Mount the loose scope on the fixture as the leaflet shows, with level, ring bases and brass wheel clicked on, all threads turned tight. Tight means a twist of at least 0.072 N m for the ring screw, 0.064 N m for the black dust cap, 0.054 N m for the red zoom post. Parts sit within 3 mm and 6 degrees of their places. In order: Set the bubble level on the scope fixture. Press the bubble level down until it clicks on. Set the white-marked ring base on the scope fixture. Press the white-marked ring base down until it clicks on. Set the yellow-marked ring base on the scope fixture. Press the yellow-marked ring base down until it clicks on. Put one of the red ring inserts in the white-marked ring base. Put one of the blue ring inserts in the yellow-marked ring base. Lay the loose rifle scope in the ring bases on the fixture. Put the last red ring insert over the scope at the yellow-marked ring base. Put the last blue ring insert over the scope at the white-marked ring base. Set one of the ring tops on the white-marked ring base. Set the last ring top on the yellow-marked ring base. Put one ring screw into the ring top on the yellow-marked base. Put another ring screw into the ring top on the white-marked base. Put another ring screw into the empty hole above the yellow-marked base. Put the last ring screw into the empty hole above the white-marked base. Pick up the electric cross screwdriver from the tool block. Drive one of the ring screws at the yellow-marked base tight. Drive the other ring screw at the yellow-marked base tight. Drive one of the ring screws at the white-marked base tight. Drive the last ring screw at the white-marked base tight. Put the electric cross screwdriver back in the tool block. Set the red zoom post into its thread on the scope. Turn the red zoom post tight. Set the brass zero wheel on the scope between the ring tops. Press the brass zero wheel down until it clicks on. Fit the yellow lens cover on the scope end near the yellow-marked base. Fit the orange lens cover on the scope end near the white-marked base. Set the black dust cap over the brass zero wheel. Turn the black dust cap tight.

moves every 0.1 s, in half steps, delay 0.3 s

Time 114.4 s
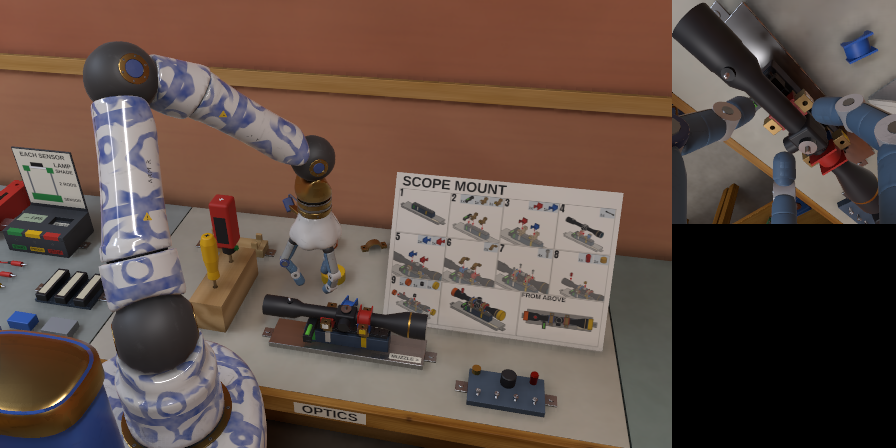C535 R485692481499600499600501507045t500469647i527515646m474516646e425582456

R515534533487482490500
R522548544481474481500
R527562556473462472500
R530570563468454464500
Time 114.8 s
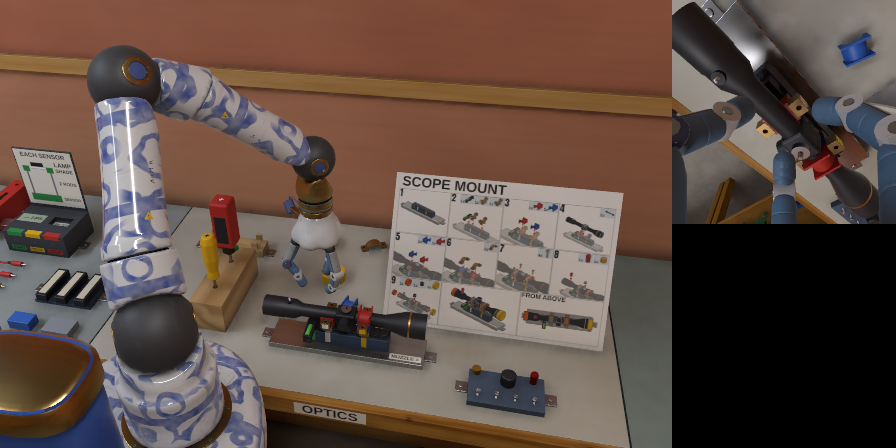C535 R486694483501600497600500510045t500469647i527515646m474516646e424585459

R527566559472458464500
R523556551481466470500
R518542536491476480500
R511526523496486488500
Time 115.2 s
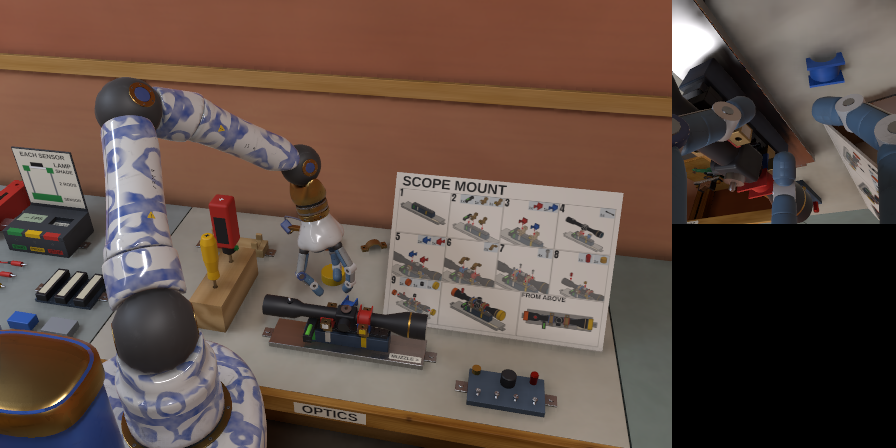C535 R493708495526594479590485540045t500469647i527515646m474516646e418602474

R507512511
hold
hold
hold
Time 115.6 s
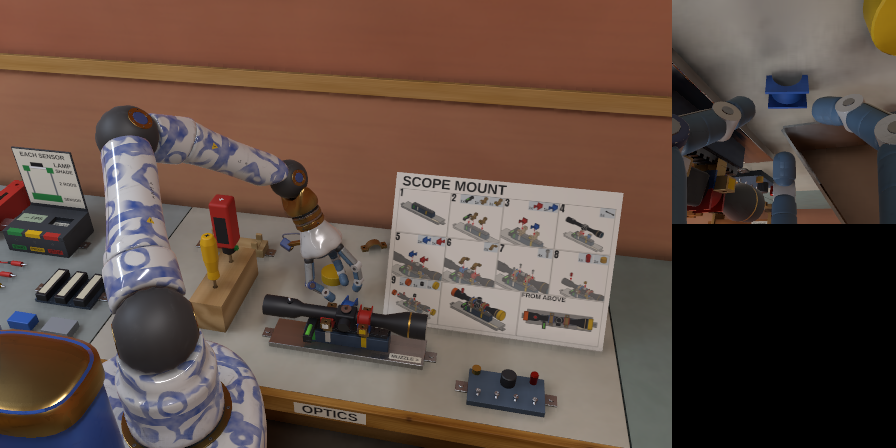C535 R497715502540589477581478554045t500469647i527515646m474516646e413616481

R505506496500498500500
R511516493503496499500
R515526491
R516532489500498500500e512520512
